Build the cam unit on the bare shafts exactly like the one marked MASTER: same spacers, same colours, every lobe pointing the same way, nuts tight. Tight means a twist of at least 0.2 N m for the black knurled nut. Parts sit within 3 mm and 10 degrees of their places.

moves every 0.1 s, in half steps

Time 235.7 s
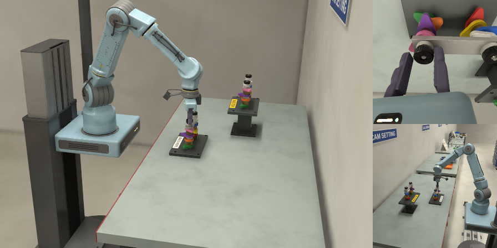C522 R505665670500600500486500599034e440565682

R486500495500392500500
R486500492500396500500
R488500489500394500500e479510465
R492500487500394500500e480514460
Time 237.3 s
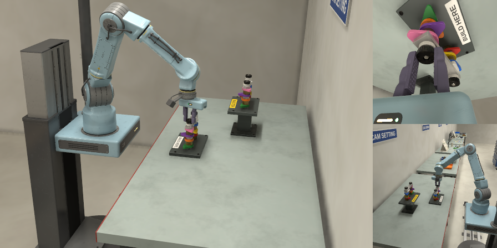C522 R503665668500600500420500560024e436567676

R510500507501608498500e515494523
R511500506500608500500e518494526
R512500504500610500500
R514500501500610500500
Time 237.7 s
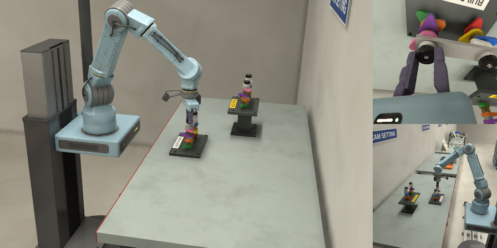C522 R505665669500600500489500599024e440565682

R514500498500612500500
R514500495500612497500
R513500492498612499500
R510500490500612500500
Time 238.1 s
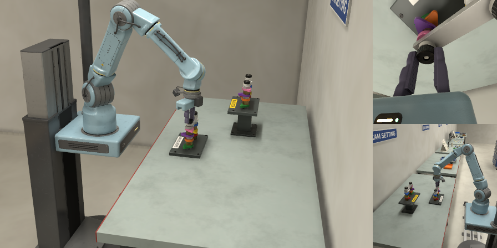C522 R507665668500600500567501574024e444565688

R508500489501612498500
R507500488498612499500e512502514
R503500485498612499500
R501500486501616498500
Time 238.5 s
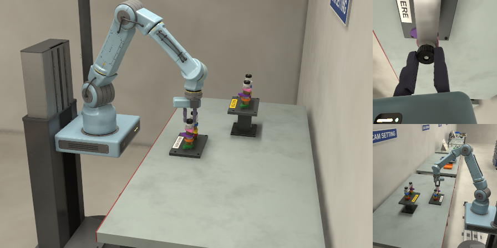C522 R508665666499600500600501498024e448565691

R498500486500616497500
R495500486498618499500
R491500488500618500500
R490500490498616499500
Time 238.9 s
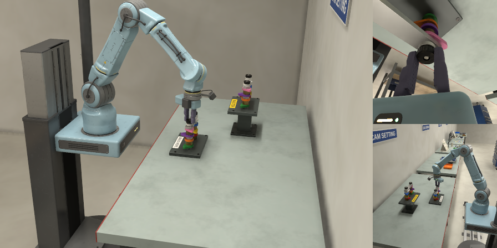C522 R507665664500600500562500421024e450565696

R488500493498616499500
R488500496500612500500
R488500499500598500500e503496517
R490500500498578499500
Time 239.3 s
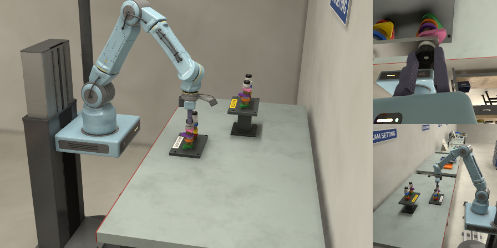C522 R505665663500600500484500401024e452564701

R493500500500556500500
R494500501500536500500
R497500500500520500500
hold
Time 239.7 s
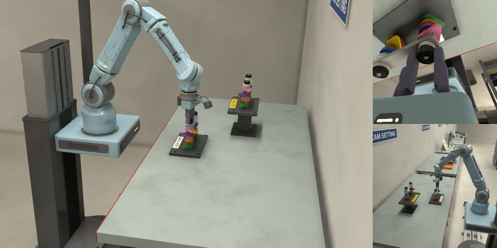C522 R504665663500600499455499411024e452564703

R498500499
hold
R498500499500500500510
hold
hold
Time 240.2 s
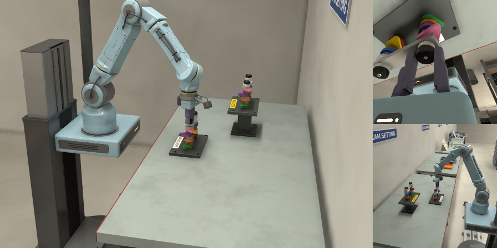C522 R504665663500600499454499411031e452564703

R500500500500498500500
hold
R504500498500466500500
R509500492500420500500
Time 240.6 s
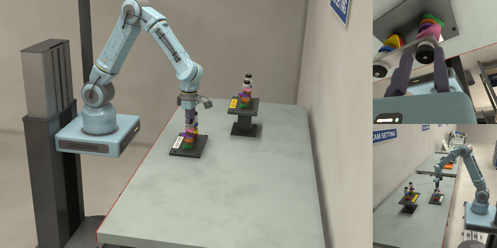C522 R504665663500600499464499407034e452564703

R513500492500396500500
R514500498500388500500
R514500505499388502500e493504472
R514500508499390502500e491504471
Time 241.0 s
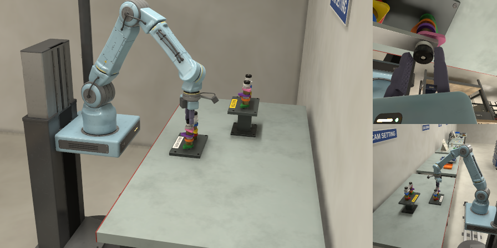C522 R507665662500600499543500410034e451565697

R513500509500388500500
R509502512500388500500
R506500512500388500500
R504500515500388500500
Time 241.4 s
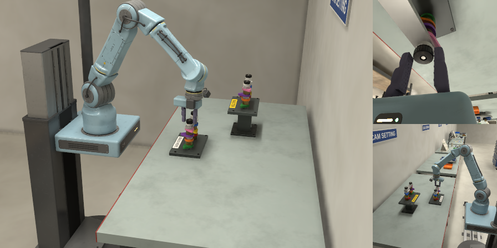C522 R509665665500600500596500472034e449565692

R501500516499390502500
R498500516499388502500
R495500514500390500500e482500477
R491500513500388500500
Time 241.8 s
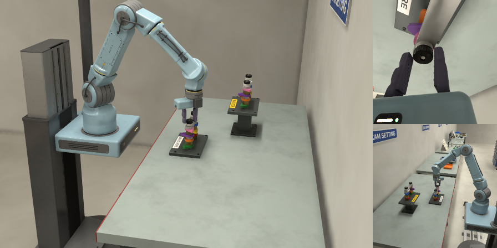C522 R509665668500600500585500553034e446565689

R487500511500388500500
R488500509500388500500
R486500505499388502500
R483500503499388502500e477502473
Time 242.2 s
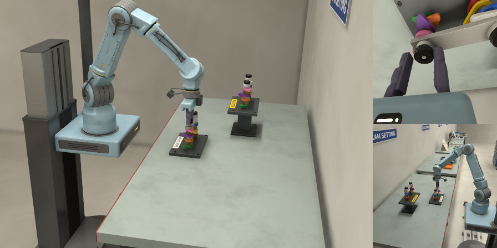C522 R506665670500600500517500599034e442565684

R484500498500390500500
R485500494500390500500
R488502493500390500500
R489500492500394500500
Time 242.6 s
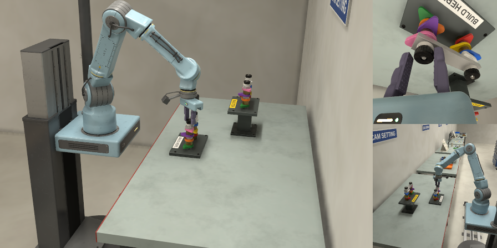C522 R503665669500600500438500579034e437566678

R491500488500394500500
R492500487499394502500e481516461
R496500485499394502500
R499500484500396500500
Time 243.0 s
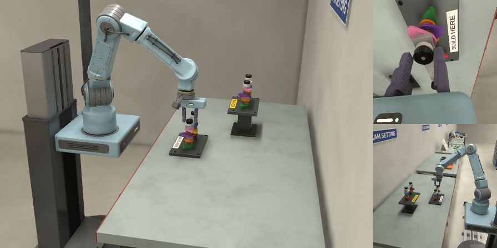C522 R501665666500600499401500510034e433569670

R503500490502414501484
R504500495502456501500
R506500502500500500500
R499500504500538500500
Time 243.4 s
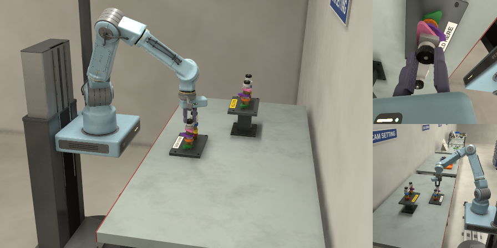C522 R503665665500600500404500473025e432571667

R498500509500568500500
R500500510500590500500
R502500511500604500500e512486531
R504500511500608500490
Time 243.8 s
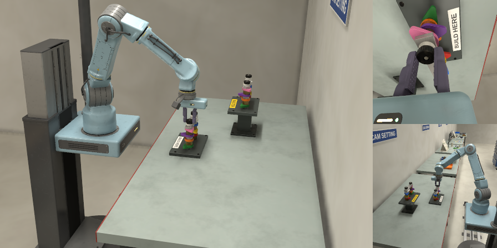C522 R503665667500600500406500534024e435568673

R507500510500608500500
R508500509500608500500
R510500507500610500500
R512500504498610499500
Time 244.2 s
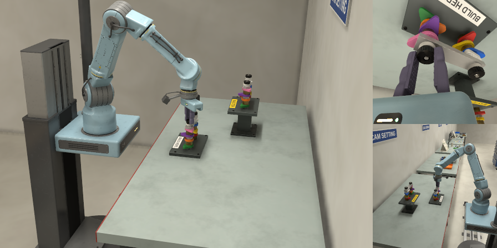C522 R504665669500600500461500592024e439566680

R513500502498610499500
R514500498500612500500e517498520
R514500495500614500500e517500517
R513500492498612499500e519498519
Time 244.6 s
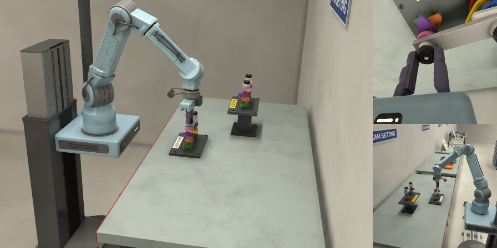C522 R507665669500600500543500591024e443565685

R512500491498612499500
R508500489498612499500
R508500486500612500500
R503500485500612500500
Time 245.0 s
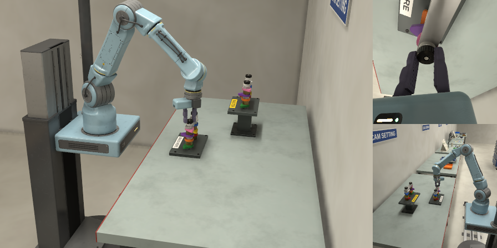C522 R508665667500600500596500527024e447565690

R502500484498614499500
R499500484498616499500
R496500485498616499500
R492500487498618499500e505498516
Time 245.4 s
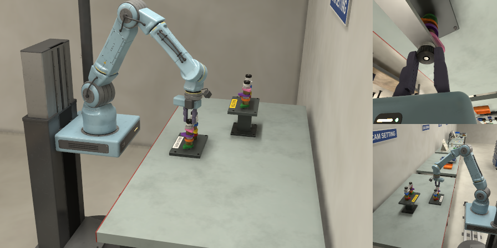C522 R508665665499600500583500444024e450565695

R489500487498618499500
R487500491498616499500
R488500493498614499500
R486500495498606499500
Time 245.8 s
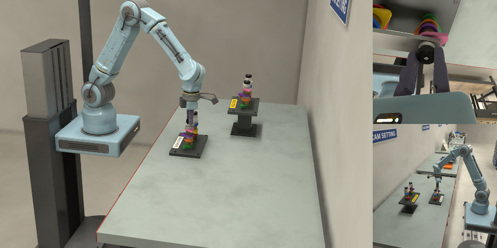C522 R506665663500600500510500400024e451564699

R488500499498586499500
R491500498500566500500
R493500500500546500500
R496500499500528500500
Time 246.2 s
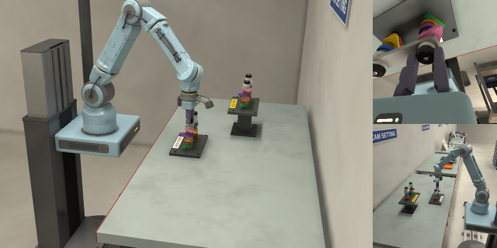C522 R504665663500600500459499409024e453564703

hold
hold
R498500499500500500510
hold
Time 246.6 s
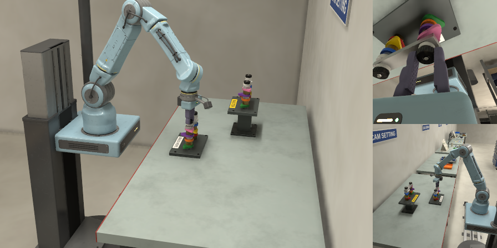C522 R504665663500600499454499411026e453564703

R498500499
hold
R500500500500496500500
R504500498500462500500
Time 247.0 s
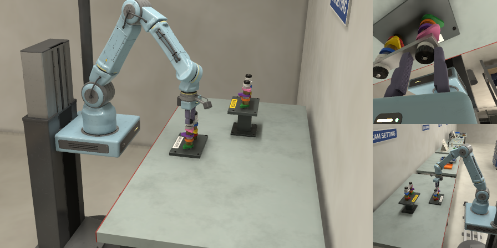C522 R504665663500600499455499411034e453564703

R509500492500418500500
R512500491499394502500e491504468
R514500498499390502500
R514500505500388500500
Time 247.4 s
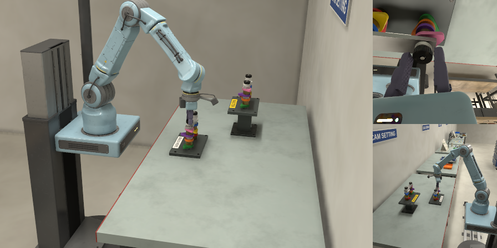C522 R506665662500600499524499403034e451565698

R514500508500388500500
R513500509500388500500
R511502513500390500500
R505502514499390502500e489502477
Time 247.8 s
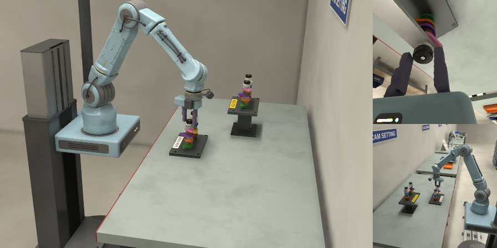C522 R509665664500600500589499454034e450565694

R504500515499388502500e488502476
R501498516500388500500e485500479
R497500515500390500500e486500482
R492500514499388502500e484500481
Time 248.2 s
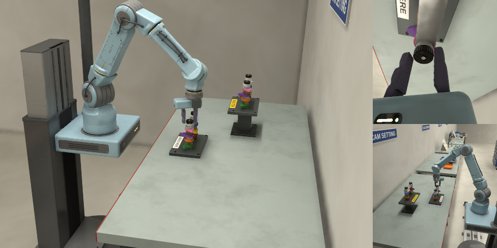C522 R509665667500600500594500535034e447565689

R491500513499388502500
R490500510500388500500
R487500508500388500500
R485500504500390500500
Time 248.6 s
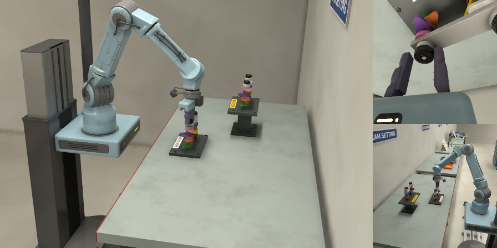C522 R507665670500600500534500594034e443565685

R485500504500392500500
R486500499499390502500e479504472
R486500495499388502500
R487500491500390500500
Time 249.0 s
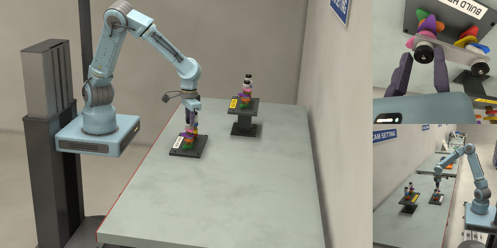C522 R504665669500600500454500589034e438566679

R487500491500392500500
R491500488500394500500
R493500485502394501500e482516460
R496500485500394500500e482520457
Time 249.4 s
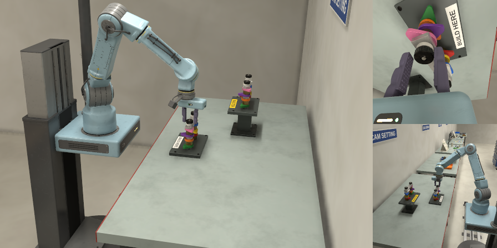C522 R502665667500600500404500528034e434568672

R499500484500394500500e485522459
R503500490500418500484e493518470
R505500496500460500500
R503500502500504500500
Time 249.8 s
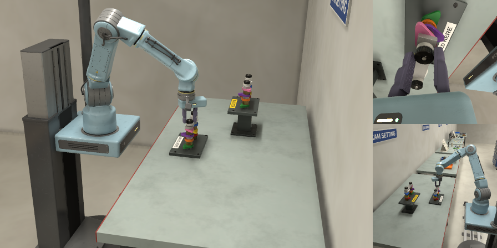C522 R502665665501600500404501471027e432571666

R501502506500542500500
R498502509500570500500
R500502510500592500500
R502502511500604500500
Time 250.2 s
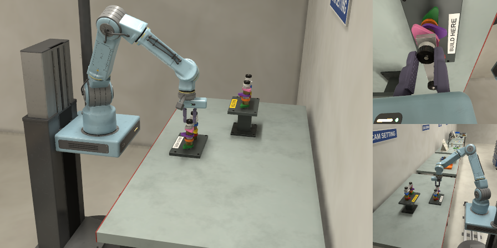C522 R502665666501600500401501517024e434569671

R504502511500608500490e516488532
R506502509500608500500
R510502507500606500500
R511502506500608500500
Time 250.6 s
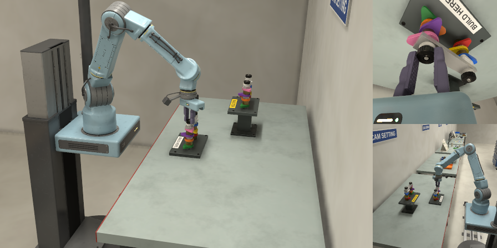C522 R504665668500600500445500583024e438566678

R512502504500610500500
R514502501500610500500
R514502498501612498500
R514502495501610498500e517500517
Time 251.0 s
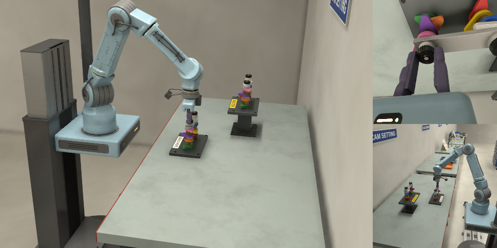C522 R506665669500600500524500597024e442565685

R513502492500612500500e517500515
R511502488500612500500
R509502487501614498500
R506502485500610497500
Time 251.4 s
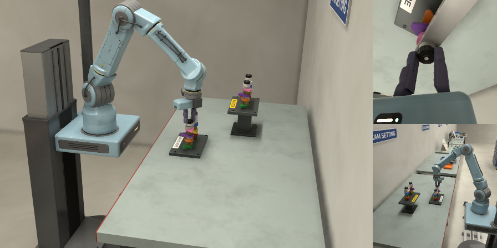C522 R508665668500600500589500545024e446565689

R505502484498612499500
R500502483498616499500
R497502483498618499500
R495502484498618499500e509500514
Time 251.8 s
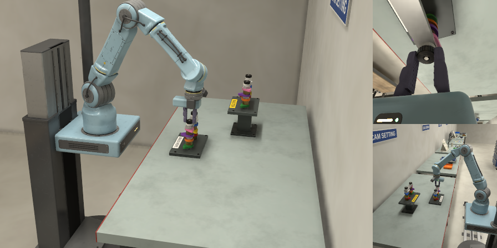C522 R508665665500600500592500462024e449565694

R491502486498618499500
R489502487498618499500
R487502491498616499500
R486502492498614499500
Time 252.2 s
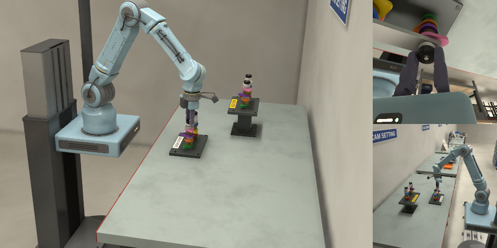C522 R507665663500600500528500404024e451564698

R486502495500604500500
R490502497500584500500
R491502498500562500500
R493502500500540500500
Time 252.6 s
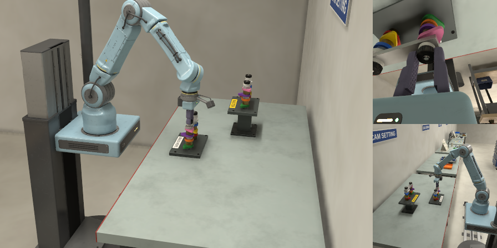C522 R505665663500600500465500406024e453564702

R494502498500524500500
R497502498500510500500
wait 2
R500500500500500500500
hold
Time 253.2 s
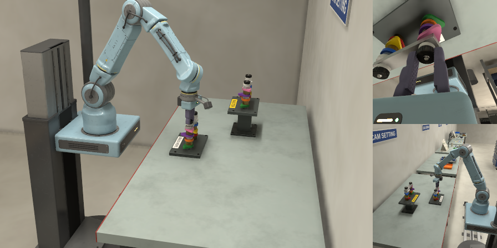C522 R504665663500600500454500411024e453564703

hold
hold
R500500500500500500510
hold
hold
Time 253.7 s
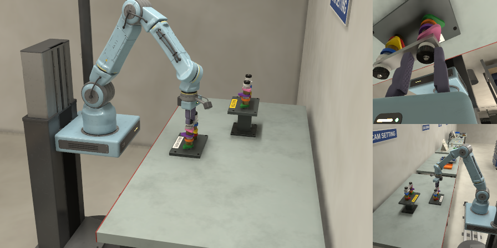C522 R504665663500600500454499411034e453564703

R500500500
R501500498500484500500
R505500494500442500500
R507502490500406500500
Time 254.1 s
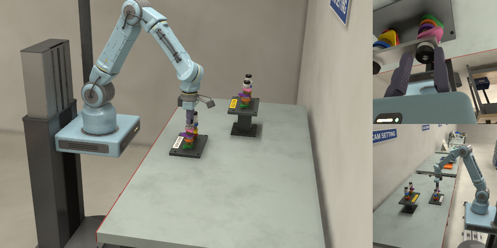C522 R505665662500600500481500402034e453564702

R512502494500390500500
R514500501500390500500
R514500505499390502500
R512500507499390502500e492502474
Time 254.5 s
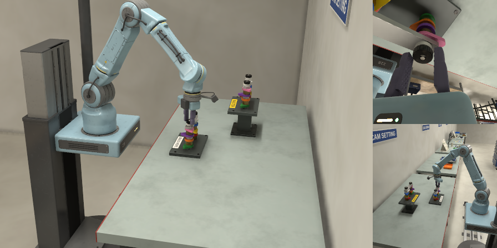C522 R508666663499600499560500420034e452565697

R512500511500388500500
R509500512500388500500
R505500516500390500500
R501500516500390500500
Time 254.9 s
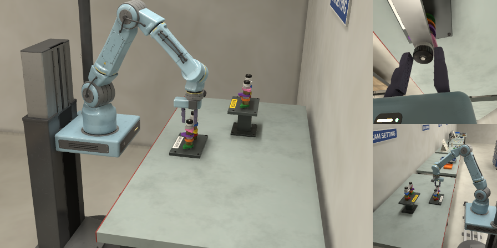C522 R509666666500600500600500492034e449565692

R498500513500388500500
R497500515499388502500e484502478
R494500515499388502500
R489500512500388500500
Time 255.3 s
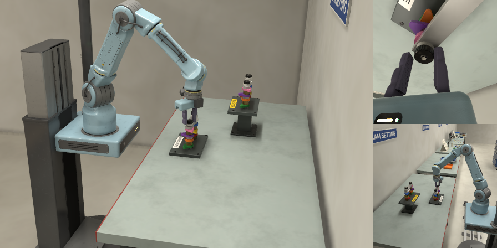C522 R508666669500600499571500570034e446565688

R488500509500390500500
R488500506500390500500
R485500504500390500500
R483500500500390500500e476502472
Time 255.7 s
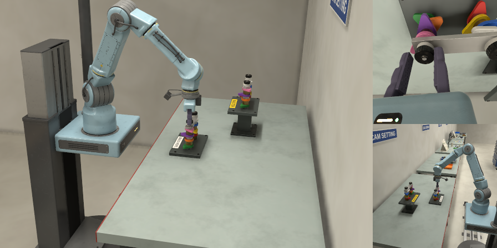C522 R505665670500600500496500600034e441565684

R485500497499390502500e477504468
R486500495499390502500
R488500493500392500500
R488500489500394500500
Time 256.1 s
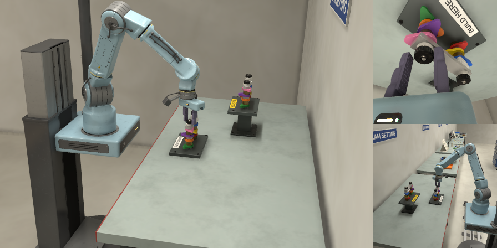C522 R502665668500600500424501565034e437566678

R492500487500394500500
R495500486502394501500
R498500486500394500500e482520457
R501500486500400500484
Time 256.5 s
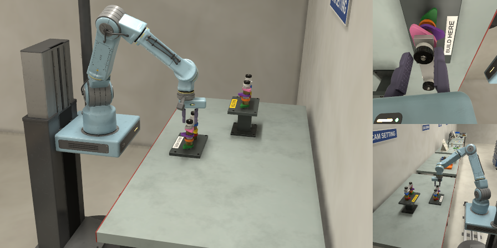C522 R501665666501600500400501491034e433569670

R503500490500434500500
R505500496
R503500502500496500500
hold
